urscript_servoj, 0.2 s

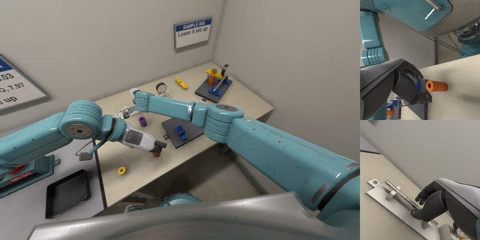R joints 71 -13 -81 51 11 -46 62, 624 168 838, 31 14 -94, 86 38 34, 23, tips 15 27 124, 21 65 126, 4 66 125. L joints 57 49 -61 136 76 -64 -44, 345 76 900, 32 -14 -94, 39 92 0, 43, tips 15 -18 124, 21 -75 125, 4 -76 125. Torso joints 265. Base. Head -6 55. Camera 157 -8 1309, 57 -6 -82, -10 -99 0
servoj([1.2338, -0.2218, -1.4088, 0.8901, 0.1866, -0.7955, 1.0832]) # right
rq_move(194) # right
set_thumb([0.015, 0.027, 0.124]) # right
set_index([0.021, 0.065, 0.126]) # right
set_middle([0.004, 0.066, 0.125]) # right
servoj([1.0001, 0.8560, -1.0727, 2.3669, 1.3235, -1.1138, -0.7634]) # left
rq_move(141) # left
set_thumb([0.015, -0.018, 0.124]) # left
set_index([0.021, -0.075, 0.125]) # left
set_middle([0.004, -0.076, 0.125]) # left
set_torso([0.265])
set_base([0.000, 0.000, 0.0000])
set_head([-0.1048, 0.9554])

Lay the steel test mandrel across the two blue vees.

servoj([1.2490, -0.2224, -1.4548, 0.8782, 0.2049, -0.7805, 1.1201]) # right
rq_move(217) # right
set_thumb([0.015, 0.031, 0.124]) # right
set_index([0.021, 0.059, 0.126]) # right
set_middle([0.004, 0.060, 0.125]) # right
servoj([0.9991, 0.8561, -1.0734, 2.3656, 1.3231, -1.1128, -0.7650]) # left
set_middle([0.004, -0.075, 0.125]) # left
set_base([0.000, 0.000, 0.0001])
